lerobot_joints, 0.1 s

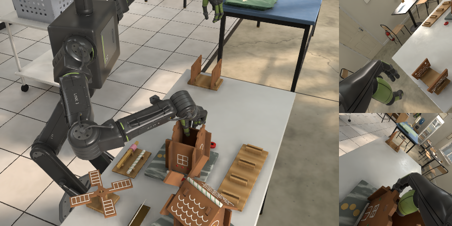R joints 50 62 -47 105 101 -70 -43, 440 -230 133, 2 4 -100, 25 97 5, 16, tips 15 31 124, 24 62 125, 6 62 125, -10 40 59, -22 40 53. L joints 105 81 -86 97 103 -72 -14, 462 404 286, 0 1 -100, -86 51 0, 30, tips 15 -24 124, 24 -70 126, 6 -69 125, -10 -40 66, -21 -39 60. Torso joints 460. Base. Camera 525 -1228 954, -12 79 -60, 99 15 0
{"right_j1.pos": 50.5, "right_j2.pos": 62.1, "right_j3.pos": -47.4, "right_j4.pos": 104.7, "right_j5.pos": 100.8, "right_j6.pos": -70.0, "right_j7.pos": -43.3, "right_grip.pos": 17, "right_thumb_x.pos": 15.0, "right_thumb_y.pos": 30.6, "right_thumb_z.pos": 124.4, "right_index_x.pos": 24.1, "right_index_y.pos": 61.8, "right_index_z.pos": 125.2, "right_middle_x.pos": 6.5, "right_middle_y.pos": 62.0, "right_middle_z.pos": 125.0, "right_ring_x.pos": -10.1, "right_ring_y.pos": 40.1, "right_ring_z.pos": 59.4, "right_little_x.pos": -21.7, "right_little_y.pos": 39.5, "right_little_z.pos": 53.5, "left_j1.pos": 105.5, "left_j2.pos": 81.1, "left_j3.pos": -86.3, "left_j4.pos": 97.2, "left_j5.pos": 102.9, "left_j6.pos": -72.4, "left_j7.pos": -13.7, "left_grip.pos": 31, "left_thumb_x.pos": 14.7, "left_thumb_y.pos": -24.4, "left_thumb_z.pos": 124.2, "left_index_x.pos": 23.6, "left_index_y.pos": -69.5, "left_index_z.pos": 125.8, "left_middle_x.pos": 6.0, "left_middle_y.pos": -69.4, "left_middle_z.pos": 125.4, "left_ring_x.pos": -9.6, "left_ring_y.pos": -40.1, "left_ring_z.pos": 65.8, "left_little_x.pos": -21.1, "left_little_y.pos": -39.1, "left_little_z.pos": 59.7, "t1.pos": 460.2, "forward.pos": 0.0, "left.pos": 0.0, "turn_left.pos": 0.0}

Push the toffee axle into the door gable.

{"right_j1.pos": 51.0, "right_j2.pos": 62.1, "right_j3.pos": -47.2, "right_j4.pos": 104.9, "right_j5.pos": 100.9, "right_j6.pos": -70.6, "right_j7.pos": -42.8, "right_grip.pos": 15, "right_thumb_x.pos": 15.0, "right_thumb_y.pos": 32.2, "right_thumb_z.pos": 124.5, "right_index_x.pos": 24.2, "right_index_y.pos": 62.4, "right_index_z.pos": 125.1, "right_middle_x.pos": 6.5, "right_middle_y.pos": 62.5, "right_middle_z.pos": 124.9, "right_ring_x.pos": -10.2, "right_ring_y.pos": 40.3, "right_ring_z.pos": 62.4, "right_little_x.pos": -21.7, "right_little_y.pos": 40.6, "right_little_z.pos": 57.5, "left_j1.pos": 105.5, "left_j2.pos": 81.1, "left_j3.pos": -86.3, "left_j4.pos": 97.2, "left_j5.pos": 102.9, "left_j6.pos": -72.4, "left_j7.pos": -13.7, "left_grip.pos": 32, "left_thumb_x.pos": 14.9, "left_thumb_y.pos": -24.2, "left_thumb_z.pos": 124.3, "left_index_x.pos": 23.6, "left_index_y.pos": -69.6, "left_index_z.pos": 125.7, "left_middle_x.pos": 6.0, "left_middle_y.pos": -69.5, "left_middle_z.pos": 125.4, "left_ring_x.pos": -9.7, "left_ring_y.pos": -40.2, "left_ring_z.pos": 65.3, "left_little_x.pos": -20.9, "left_little_y.pos": -39.0, "left_little_z.pos": 59.7, "t1.pos": 460.2, "forward.pos": 0.0, "left.pos": -0.1, "turn_left.pos": 0.0}
